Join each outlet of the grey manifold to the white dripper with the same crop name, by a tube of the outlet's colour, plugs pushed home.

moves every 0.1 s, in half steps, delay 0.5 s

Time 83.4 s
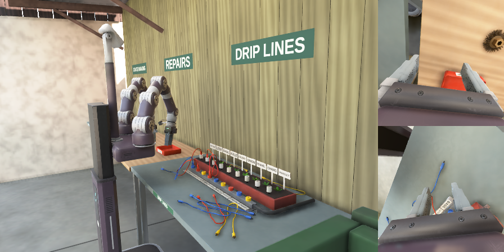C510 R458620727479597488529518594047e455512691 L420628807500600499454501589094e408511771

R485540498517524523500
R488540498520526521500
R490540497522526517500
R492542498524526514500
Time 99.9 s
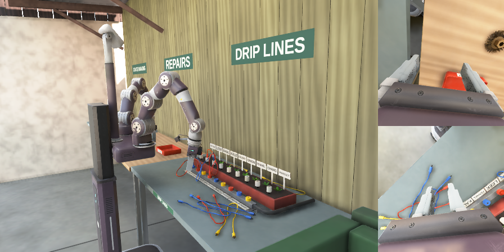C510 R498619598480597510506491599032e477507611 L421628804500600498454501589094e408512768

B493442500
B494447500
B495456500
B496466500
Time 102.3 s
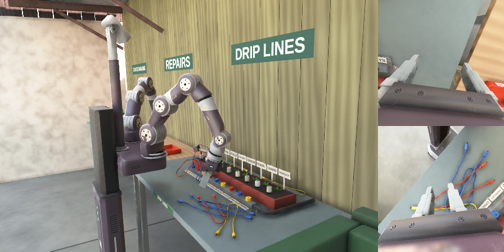C510 R512623553462591518521490597032e503511558 L442627752500600499454501589094e429512716

R443554571507516525500
R446556566507518525500
R451558557507518527500
R462556547507518527500
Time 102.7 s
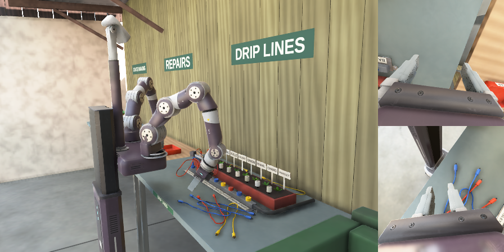C510 R499634570447580527535492593045e511520560 L442627752500600499454501589094e429512716

R476546530506516522500
R488530514505514515500
R495514504503508506500
hold
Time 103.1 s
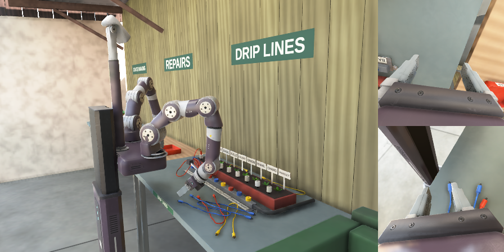C510 R486646585436567537548497588047e522536562 L442627752500600499454501589094e429512716

hold
hold
R508508507500496500478
R515518511500494500500
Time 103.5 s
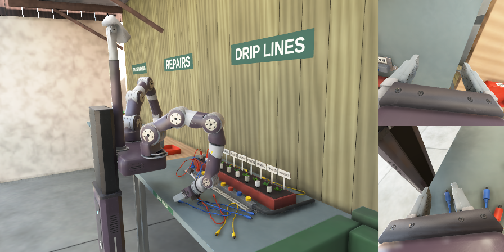C510 R482655591431554547557502582047e527555561 L442627752500600499454501589094e429512716

R511522509500496500500
R503520502
R498512499
hold
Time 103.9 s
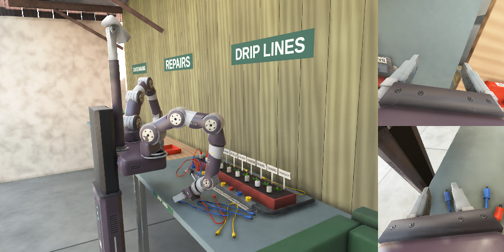C510 R482655591431554547557502582047e527555561 L442627752500600499454501589094e429512716

R498504499498500499475
hold
hold
hold
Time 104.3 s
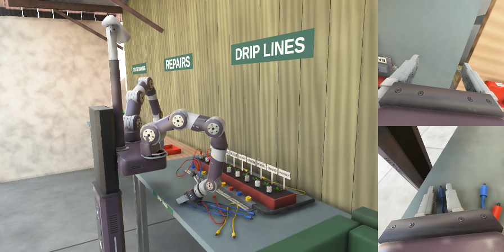C510 R484660593429554545555502584026e529560565 L442627752500600499454501589094e429512716

hold
hold
R497488498495496488500
R499470502491494479500
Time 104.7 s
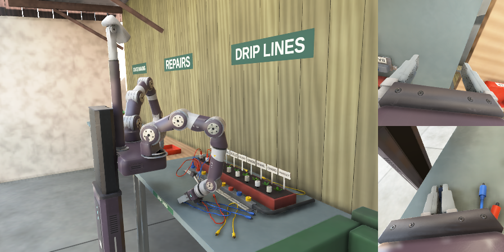C510 R485660593429554546555502583011e529560565 L442628752500600499454501589094e429512716

R507456511490492473500
R518454522488490468500
R526456531489490466500
R532460537489490466500
R538466542491490467500
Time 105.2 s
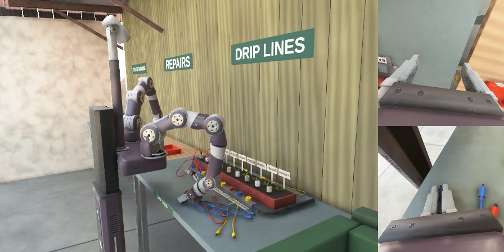C510 R485658593432559543554500584011e529557565 L442627752500600499454501589094e429512716

R542470547491490467500
R547474550490492465500
R552478555490492465500
R555482557489490466500
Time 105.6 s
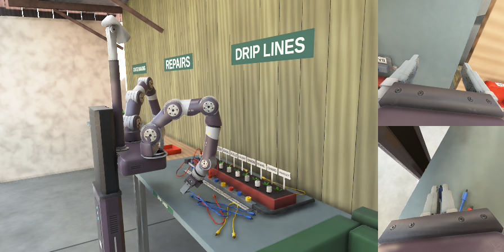C510 R489648599446578532547496588011e524537577 L442628752500600499454501589094e429512716

R559486559489490466500
R560490560490490465500
R559492559491490467500
R553496553490492469500
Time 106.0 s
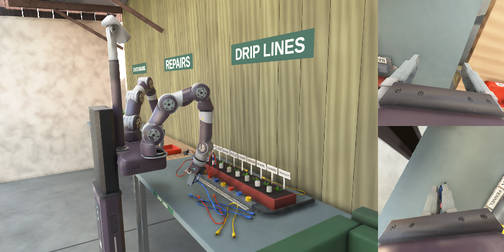C510 R499642609467592521538492592011e514522593 L442627752500600499454501589094e429512716

R550500549492492470500
R548502546494492471500
R543504541494492471500
R541506537491492472500
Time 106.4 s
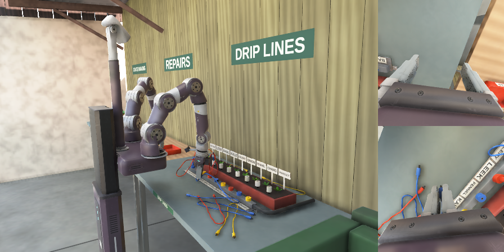C510 R512640623490599511528492596011e505516607 L442628752500600499454501589094e429512716

R539510536489492471500
R538514534489490466500
R536518530489490464500
R528520523489490466500
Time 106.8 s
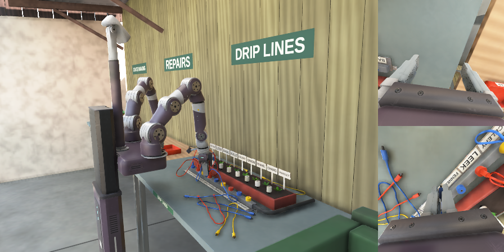C510 R522640634512599505520492598011e503515619 L442628752500600499454501589094e429512716

R520518514491492472500
R510516506494494478500
R504510500497496489500
R501502498
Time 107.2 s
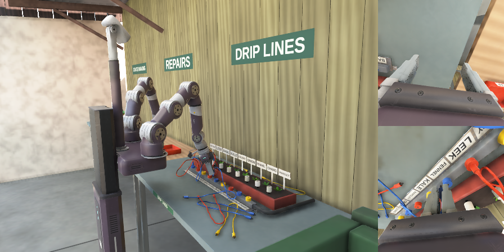C510 R530643641535594498512497599011e501520630 L442628752500600499454501589094e429512716

hold
hold
hold
hold
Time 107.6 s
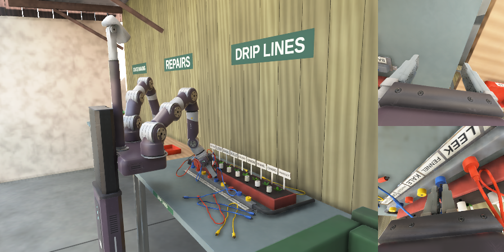C510 R534647645552585495507502600011e499528639 L442628752500600499454501589094e429512715

hold
R500500496
hold
hold
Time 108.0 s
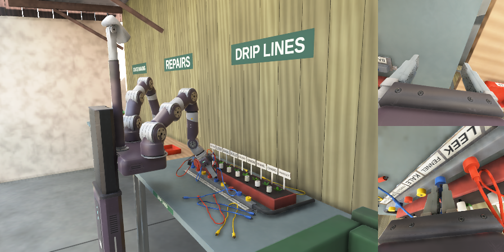C510 R534647645552585495506502600011e499529639 L442628752500600499454501589094e429512716

hold
R499502497500500496500
R498506499500500493500
R497508498
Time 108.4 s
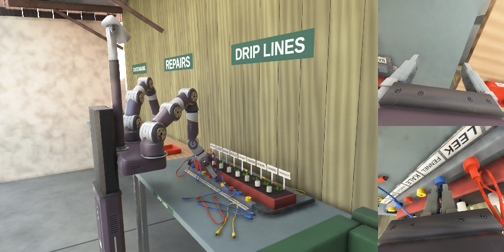C510 R534647644552585495506502600011e499529639 L442628752500600499454501589094e429512716

R497510494499500502500
hold
R499506495501500503500
R499506495
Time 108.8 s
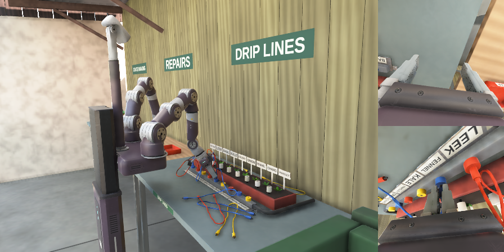C510 R535647644554584495506502600011e499530640 L442628752500600499454501589094e429512716

hold
R499508495
R499512495
R498518492500500504500
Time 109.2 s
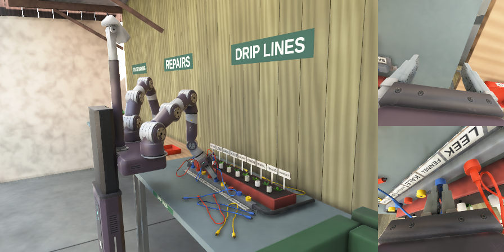C510 R534648645555583495506502600011e498531641 L442628752500600499454501589094e429512716

R498522492499500506500
R496522491
R496518491499502506500
hold
hold
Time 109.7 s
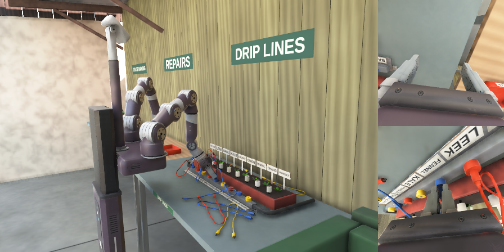C510 R534648645555583496506501600011e499532641 L442628752500600499454501589094e429512716

R497510494498500503500
R498502496499500502500
R499498497499500502500
R499496497498500499500
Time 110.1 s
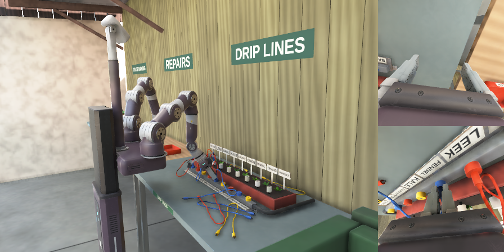C510 R534650645555583496506501600011e499533642 L441628752500600499454501589094e429512716

hold
R498500496500500500521
hold
R499498497
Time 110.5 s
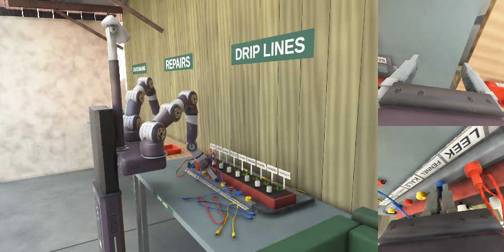C510 R534650645555583495507501600011e499533642 L442628752500600499454501589094e429512716

hold
hold
hold
R482472495500490507500
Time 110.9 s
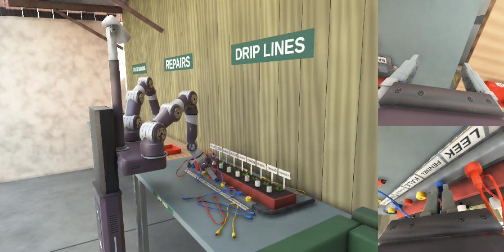C510 R534650645555583495506502600025e499533642 L442627752500600499454501589094e429512715

R465446489499482513500
R451440477497478521500
R439446465498478529500
R435460453496482532500
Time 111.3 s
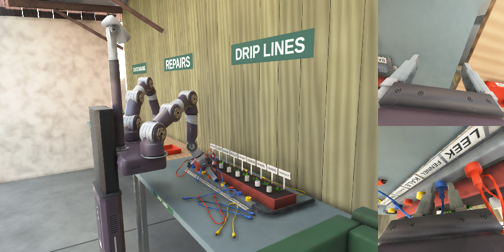C510 R534650645555583495506502600032e499533642 L442628752500600499454501589094e429512715

R434478442494486535500
R436494435494492538500
R437506434494496538515
R441514434494500538500
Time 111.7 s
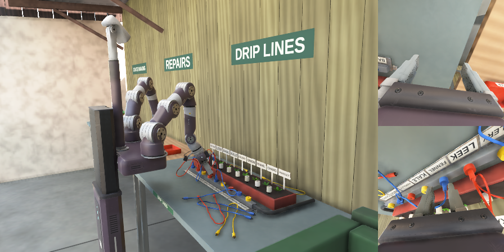C510 R526639641545590501493503600032e495521635 L442628752500600499454501589094e429512715

R444520436494506538500
R449524441494510538500
R456526445495512536500
R460528449495512536500
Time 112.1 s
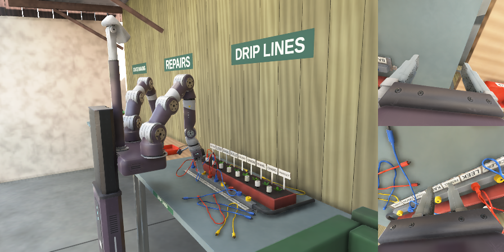C510 R512635629520598500483503598032e494510624 L442628752500600499454501589094e429512716

R464526454496514535500
R468526459498516536500
R472526464499516534500
R477526468499514534500
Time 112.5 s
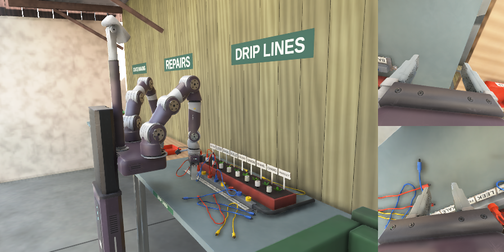C510 R501640617491600496487503599047e502512617 L442628752500600499454501589094e429512716

R479524472501514535500
R483522477503512534500
R488522481503512534500
R491520483503510534500
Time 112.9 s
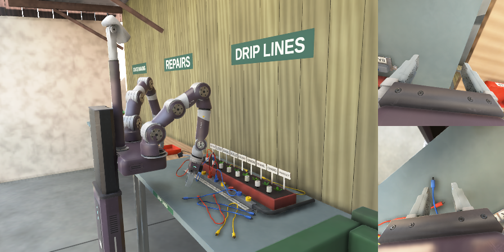C510 R494646607464593497497503600047e515522610 L442628752500600499454501589094e429512716

R494518487503508534500
R495514493504506530500
R496510495504504521500
R497504498501502510500
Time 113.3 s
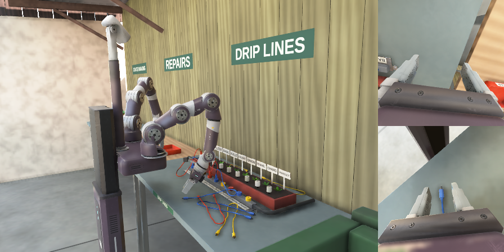C510 R490651602440580503507502600047e526534601 L442627752500600499454501589094e429512716

hold
hold
R500500500
R500500500501500498478
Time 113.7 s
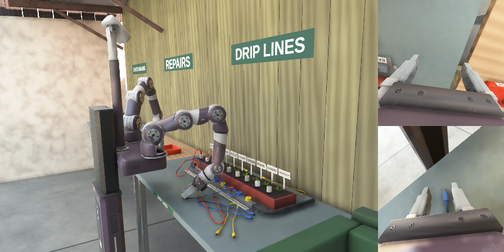C510 R489655600423563509513502599047e533549594 L442627752500600499454501589094e429512716

R505504503500502493500
R508508507497502489500
R506512506499502490500
R504516505500502493500
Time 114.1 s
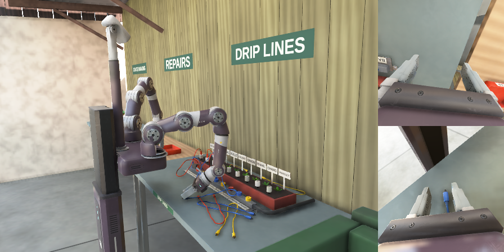C510 R489655600421561509513502599047e533552593 L442627752500600499454501589094e429512716

R502518501
R500516500
R498508499501500498500
R498506499499500497475
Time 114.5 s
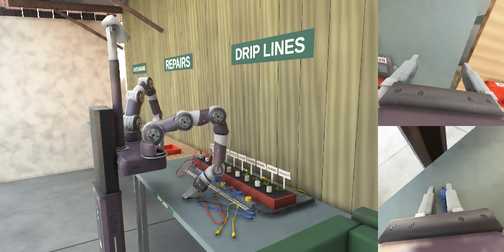C510 R490657601425565509514502599025e533551594 L442627752500600499454501589094e429512716

hold
hold
hold
hold
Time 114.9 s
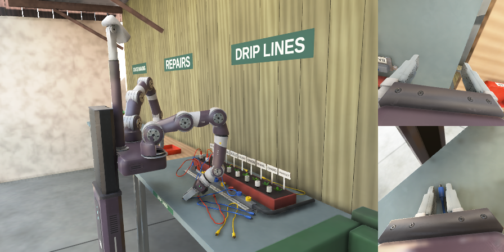C510 R491660602426566510515502599025e533553595 L442627752500600499454501589094e429512716

hold
hold
R499476495498496492500
R500442496496490484500
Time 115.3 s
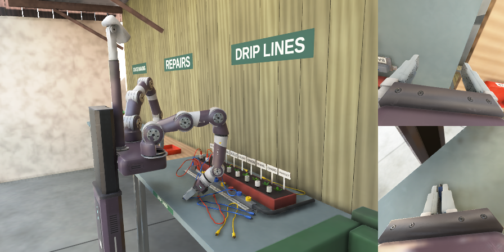C510 R491660602426567510515502599011e533553595 L442628752500600499454501589094e429512716

R507414500496486479500
R513402501498486476500
R523400500497486473500
R534402501498486471500
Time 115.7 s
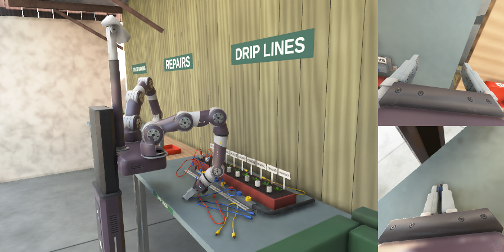C510 R491659602427567510515502599011e533553595 L442628752500600499454501589094e429512716

R546406501499486469500
R556412502499486469500
R569422505500488468500
R578434508501492466500
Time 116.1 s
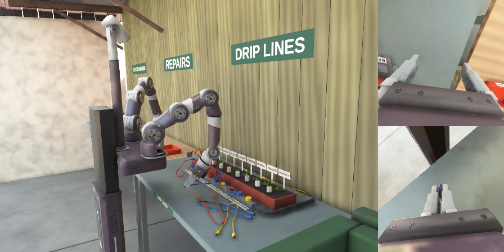C510 R493641602440580501505502600011e524529598 L442628752500600499454501589094e429512715

R589446509502494464500
R595458511505494464500
R600470514506494462500
R605482514506494462500
